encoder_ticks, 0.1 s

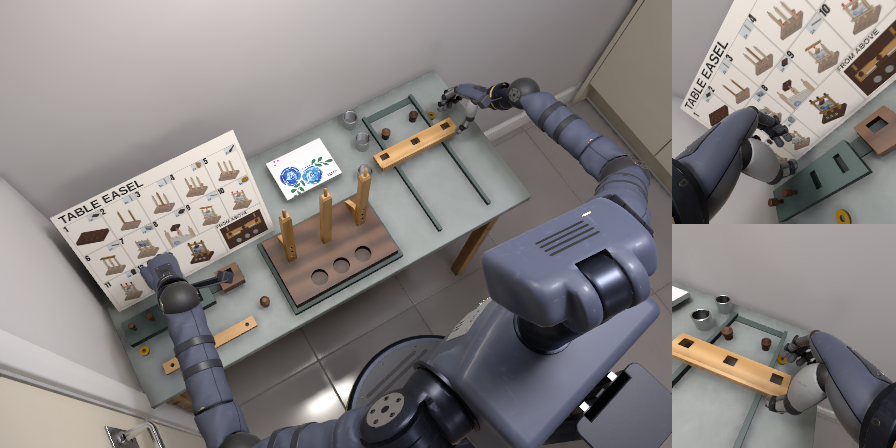R joints 7 51 -9 72 79 -41 -2, 530 -473 74, 8 40 -91, 98 -21 0, 62, tips 15 8 125, 21 85 125, 4 85 125, -13 86 121, -28 88 109. L joints 32 41 -35 81 35 -50 6, 637 330 120, 13 15 -98, -96 27 -8, 26, tips 15 -26 124, 24 -67 126, 6 -67 125, -10 -40 66, -21 -39 60. Torso joints 765. Base. Camera 105 339 1405, 28 -27 -92, -67 -74 1
2124,2631,1946,2867,2945,1577,2022,62,15,8,125,21,85,125,4,85,125,-13,86,121,-28,88,109,2410,2515,1644,2974,2448,1481,2116,26,15,-26,124,24,-67,126,6,-67,125,-10,-40,66,-21,-39,60,765,0,0,2048

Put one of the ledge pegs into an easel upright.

2124,2631,1946,2867,2945,1577,2022,62,15,8,125,21,85,125,4,86,125,-13,86,121,-27,88,109,2376,2534,1685,2951,2415,1499,2181,26,15,-26,125,24,-68,126,6,-67,125,-10,-40,66,-22,-39,59,765,0,0,2048
